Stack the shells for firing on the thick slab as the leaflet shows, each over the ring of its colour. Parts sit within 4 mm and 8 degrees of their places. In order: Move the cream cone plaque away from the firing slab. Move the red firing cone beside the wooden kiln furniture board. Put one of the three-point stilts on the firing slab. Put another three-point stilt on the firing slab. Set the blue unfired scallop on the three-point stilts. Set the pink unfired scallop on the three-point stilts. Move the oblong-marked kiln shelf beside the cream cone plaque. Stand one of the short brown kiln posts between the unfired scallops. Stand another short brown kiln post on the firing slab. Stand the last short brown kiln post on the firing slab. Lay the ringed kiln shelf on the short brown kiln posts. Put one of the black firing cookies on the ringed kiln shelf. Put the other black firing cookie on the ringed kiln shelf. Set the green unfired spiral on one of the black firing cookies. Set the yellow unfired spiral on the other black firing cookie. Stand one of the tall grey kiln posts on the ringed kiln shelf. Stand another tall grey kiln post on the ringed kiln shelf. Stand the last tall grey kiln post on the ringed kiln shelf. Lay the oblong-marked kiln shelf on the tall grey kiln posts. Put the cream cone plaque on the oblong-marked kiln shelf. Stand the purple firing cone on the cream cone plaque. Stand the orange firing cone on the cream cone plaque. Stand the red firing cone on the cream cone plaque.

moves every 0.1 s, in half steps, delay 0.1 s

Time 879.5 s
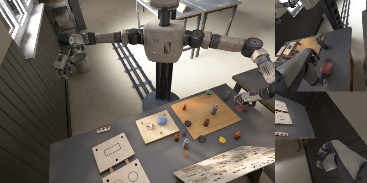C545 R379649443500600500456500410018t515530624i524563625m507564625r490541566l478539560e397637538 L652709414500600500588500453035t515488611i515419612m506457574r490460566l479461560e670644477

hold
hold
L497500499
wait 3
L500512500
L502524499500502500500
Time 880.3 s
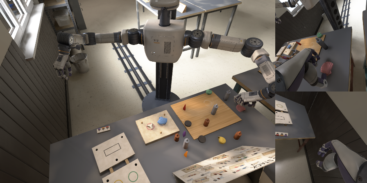C545 R379649443500600500456500410018t515530624i524563625m507564625r490541566l478539560e397637538 L652709414500600500588500453035t515488611i515419612m506457574r490460566l479461560e670644477

L502534499
L502534499
L500534500
L498528501
L498518501
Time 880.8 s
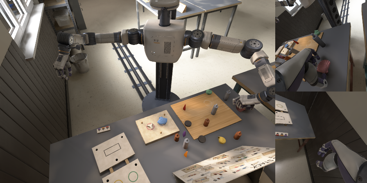C545 R379649443500600500456500410018t515530624i524563625m507564625r490541566l478539560e397637538 L652716414500600500588500452035t515488611i515419612m506457574r490460566l479461560e669646475

hold
hold
Lt501495496i501505496
hold
Lt501496496
Lt501496498i500503499
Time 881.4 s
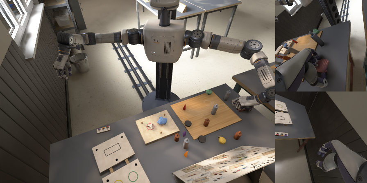C545 R379649443500600500456500410018t515530624i524563625m507564625r490541566l478539560e397637538 L652718414500600500588500453030t516484608i516422609m506457574r490460566l479461560e669647475

Lt500499500i500501500
Lt500497500i501504499m500500497r500500497l500500498
Li501505499
Lt500495499i501506498m500500497r500500497l501500497
Lm500500497r500500497l501500497
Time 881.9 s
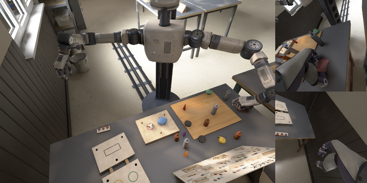C545 R379649443500600500456500410018t515530624i524563625m507564625r490541566l478539560e397637538 L652718414500600500588500453029t516483607i516423608m506457572r490460564l479461558e669647475

Lt501494498i501506498m500500497r500500497
Lt501494498m500500497l500500498
Li500503500m500500497r500500497l500500498
Lm500500497l500500498
Lm500500497r500499498l500499498
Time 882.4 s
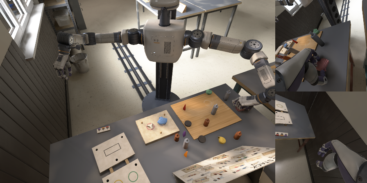C545 R379649443500600500456500410018t515530624i524563625m507564625r490541566l478539560e397637538 L652718414500600500588500453021t516478606i517428606m506457568r490460560l479461555e669647475

Lt500500501i500500501m500500499
L502502499t499504503i499496503m500500503r500500502l500500502
L502500499t499508504i499491505m500500506r500501506l500501503
Lt499510505i498490506m500500506r500500505
L500504500i498491504m500500506r500500504
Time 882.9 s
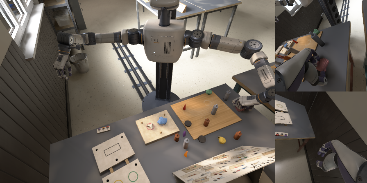C545 R379649443500600500456500410018t515530624i524563625m507564625r490541566l478539560e397637538 L652717414500600500588500453027t516482608i516424609m506457569r490460562l478461555e669647475

L500508500i499494503r500500502l500500502
L500508500i500497501r500500502
Li500499500
Ll500500502
Lt501495495i500500501l501500502
Li500501500
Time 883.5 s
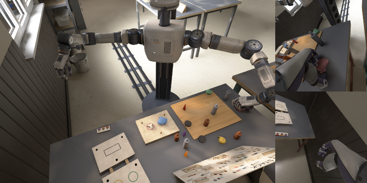C545 R379649443500600500456500410018t515530624i524563625m507564625r490541566l478539560e397637538 L652718414500600500588500453036t515488611i515418612m506457574r490460565l478461558e669647475

hold
Lt501495499
Lt501495500
hold
hold
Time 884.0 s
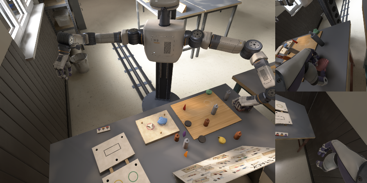C545 R379649443500600500456500410018t515530624i524563625m507564625r490541566l478539560e397637538 L652718414500600500588500453027t517480607i515418612m506457574r490460566l479461559e669647475

Lt499501500i500503500
Lt500499499i501506499m500500497r500500498l500500498
Lr500500497
Lm500500497l500500497
Lt500497499m500500497r500500497
Lm500500497r500500497l500500498
Lm500500497l500499498
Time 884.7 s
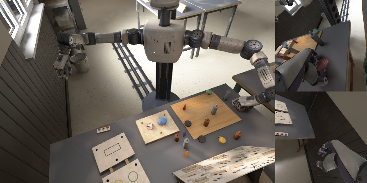C545 R379649443500600500456500410018t515530624i524563625m507564625r490541566l478539560e397637538 L652718414500600500588500453027t517480606i515421611m506457571r491460563l479461556e669647475

Lt500497500m500500497r499499498l500499498
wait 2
Lm500499499r500499499l500499499
hold
L500494500
L500486500
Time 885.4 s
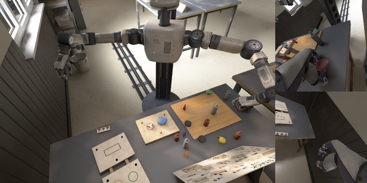C545 R379649443500600500456500410018t515530624i524563625m507564625r490541566l478539560e397637538 L652718414500600500588500453027t516480606i515421611m506456566r490458559l478459553e669647475

L500472500
L500462500t501496499m500500499r500499499l501500499
L500458500m500500498r500499498
L500464500l500500498
L500478500t500497499i500504499m500499498r500499498
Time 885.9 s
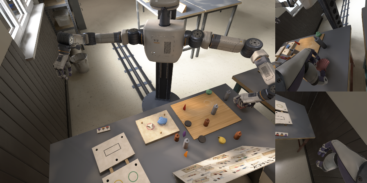C545 R379649443500600500456500410018t515530624i524563625m507564625r490541566l478539560e397637538 L652710414500600500588500452026t517479606i516421611m506456564r490458558l479459552e669645476

hold
hold
hold
hold
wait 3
B500500502
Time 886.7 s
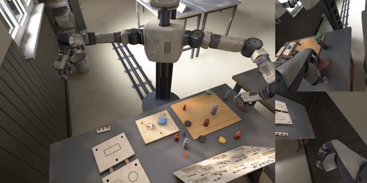C545 R379649443500600500456500410018t515530624i524563625m507564625r490541566l478539560e397637538 L652709414500600500588500453026t517479606i515421611m506455563r490457556l478459551e670644477

B501500506
B501501508
hold
hold
hold
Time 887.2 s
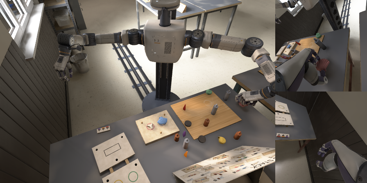C545 R381649440500600500457500410018t515530624i524563625m507564625r490541566l478539560e398637535 L654709415500600500589500454026t517479606i515421611m506455563r490457556l478459551e671644478

hold
hold
hold
L500480500
L497454499
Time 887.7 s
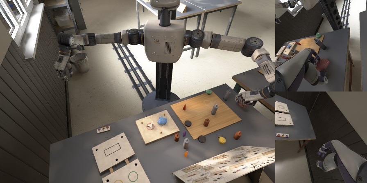C545 R381649440500600500457500410018t515530624i524563625m507564625r490541566l478539560e398637535 L654708415500600500589500454026t517479606i515421611m506455563r490457556l478459551e671645478

L488424499
L476410496500498500500
L458418491500488500500
L440442486500476500500
L419470483500460500500
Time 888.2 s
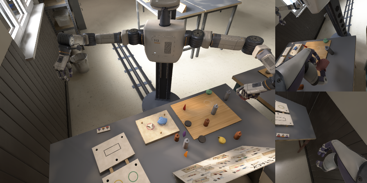C545 R381649440500600500457500410018t515530624i524563625m507564625r490541566l478539560e398637535 L648690414500600499591499459026t517479606i515421611m506455563r490457556l478459551e671642480

L402490480501448502500
L390500479501442502500
L385502477501444502500
L384504475500446500500
L382504474498446501500
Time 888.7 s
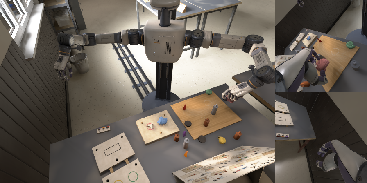C545 R381649440500600500457500410018t515530624i524563625m507564625r490541566l478539560e398637535 L623688409501600501600499502026t517479606i515421611m506455563r490457556l478459551e672641482

L380504475498446501500
L382504476498448501500
L380504475498446501500e480512452
L382502474498446501500e473508442
L380502475498446501500
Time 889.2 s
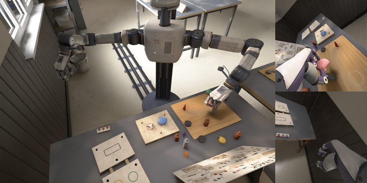C545 R381649440500600500457500410018t515530624i524563625m507564625r490541566l478539560e398637535 L593689403501600501589499546026t517479606i515421611m506455563r490457556l478459551e669644474

L380504475498446501500
L382504474498446501500
L382502474500446500500
L382502474500446500500
L382502474498444501500
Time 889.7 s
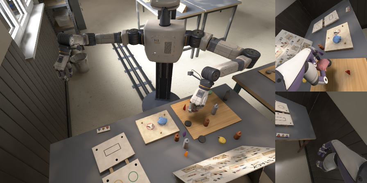C545 R381649440500600500457500410018t515530624i524563625m507564625r490541566l478539560e398637535 L563689397501600501559499581026t517479606i515421611m506455563r490457556l478459551e655648454

L382502476498446501500
L382502476498446501500e367508419
L382502476500446500500e356500429
L382502476500446500500e346498442
L382504476500448500500
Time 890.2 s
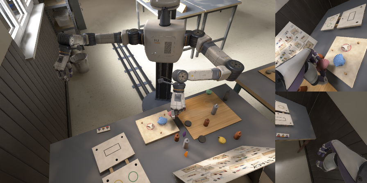C545 R381649440500600500457500410018t515530624i524563625m507564625r490541566l478539560e398637535 L533690391500600501516499599026t517479606i515421611m506455563r490457556l478459551e623651432

L385502477497446499500
L400508481499444498500
L415518485500446500500
L430544487498464501500
L443568487498484501500e427526515
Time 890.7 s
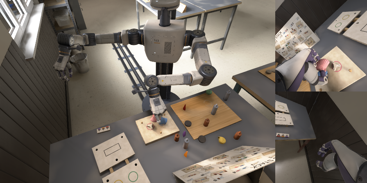C545 R381649440500600500457500410018t515530624i524563625m507564625r490541566l478539560e398637535 L508693386500600501469499595026t517479606i515421611m506455563r490457556l478459551e584652426

L467570491e463524511
L485556496
L497530499
hold
hold
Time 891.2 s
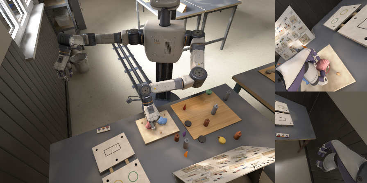C545 R381649440500600500457500410018t515530624i524563625m507564625r490541566l478539560e398638535 L502706384500600500466500594026t517479606i515421611m506455563r490457556l478459551e574657429

hold
L501500502498500501500
L501502502495498503500
L501502502494496505500
L501502502494494505500
L501500502494494505500
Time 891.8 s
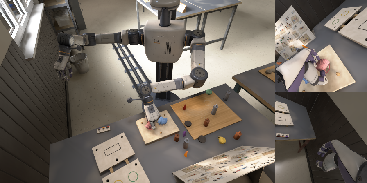C545 R381649440500600500457500410018t515530624i524563625m507564625r490541566l478539560e398637535 L502706384497600497464502593026t517479606i515421611m506455563r490457556l478459551e575658429

L499502503493496503500
L499502503493496503500
L499502503495496504500
L501508502497496504500
L501512502496498502500
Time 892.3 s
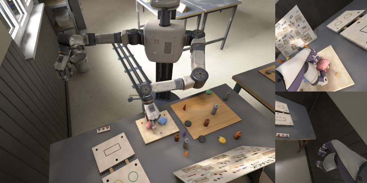C545 R381649440500600500457500410018t515530624i524563625m507564625r490541566l478539560e398637535 L501706385494599491460506592026t517479606i515421611m506455563r490457556l478459551e576660429

L501510502
Lt500498500i501503499
L500502500t500499500i500501500
Lt500501500i500499502
Lt500503502i500497506
Li500497505
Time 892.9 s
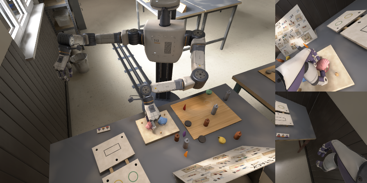C545 R381649440500600500457500410018t515530624i524563625m507564625r490541566l478539560e398637535 L502708385494599490460507591027t517479606i515421611m506455563r490457556l478459551e576661429

hold
hold
Li500502496
hold
Li500502497
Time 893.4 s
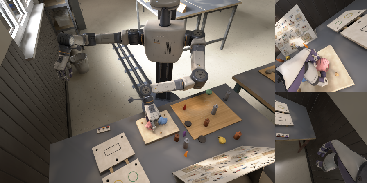C545 R381649440500600500457500410018t515530624i524563625m507564625r490541566l478539560e398638535 L502708385494599490460507591031t517482608i515418616m506455563r490457556l478459551e576661429

Lt499504503i500500499m500501502r500501501l500501501
Lt499505504i500499500m500501505r500500503l500501504
Lt499505503m500500506r500502506l500501503
Lt499503501m500500506r500501504l501501506
Lm500501505l501501504
